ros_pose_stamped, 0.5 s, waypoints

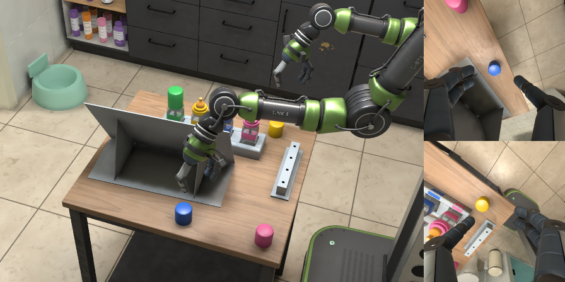R 420 -139 193, 0 0 -100, -78 -62 0, 65, tips 0 -42 145, 12 41 146, -12 40 146. L 584 381 201, 0 0 -100, 58 82 0, 65, tips 0 42 145, 12 -41 146, -12 -41 146. Base. Camera 327 1392 1299, 16 -72 -68, -97 -26 4
right_pose: {position: {x: 0.4200, y: -0.1393, z: 0.1933}, orientation: {x: 0.901, y: -0.434, z: -0.001, w: 0.001}}
right_gripper: {position: 0.0652}
right_thumb: {thumb_x: 0.0000, thumb_y: -0.0417, thumb_z: 0.1451}
right_index: {index_x: 0.0115, index_y: 0.0409, index_z: 0.1463}
right_middle: {middle_x: -0.0115, middle_y: 0.0403, middle_z: 0.1462}
left_pose: {position: {x: 0.5837, y: 0.3812, z: 0.2010}, orientation: {x: -0.303, y: -0.953, z: -0.002, w: 0.001}}
left_gripper: {position: 0.0653}
left_thumb: {thumb_x: 0.0000, thumb_y: 0.0417, thumb_z: 0.1450}
left_index: {index_x: 0.0115, index_y: -0.0408, index_z: 0.1463}
left_middle: {middle_x: -0.0115, middle_y: -0.0406, middle_z: 0.1465}
base: {forward: 0.0000, left: 0.0000, turn_left: 0.000}

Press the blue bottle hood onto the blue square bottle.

right_pose: {position: {x: 0.4190, y: -0.1408, z: 0.1936}, orientation: {x: 0.901, y: -0.434, z: 0.000, w: 0.000}}
right_gripper: {position: 0.0655}
right_thumb: {thumb_x: 0.0000, thumb_y: -0.0423, thumb_z: 0.1451}
right_index: {index_x: 0.0115, index_y: 0.0405, index_z: 0.1463}
right_middle: {middle_x: -0.0115, middle_y: 0.0406, middle_z: 0.1462}
left_pose: {position: {x: 0.5826, y: 0.3802, z: 0.2024}, orientation: {x: -0.303, y: -0.953, z: -0.003, w: 0.000}}
left_gripper: {position: 0.0658}
left_thumb: {thumb_x: 0.0000, thumb_y: 0.0420, thumb_z: 0.1450}
left_index: {index_x: 0.0115, index_y: -0.0412, index_z: 0.1463}
left_middle: {middle_x: -0.0115, middle_y: -0.0410, middle_z: 0.1465}
base: {forward: 0.0067, left: 0.0145, turn_left: -0.037}
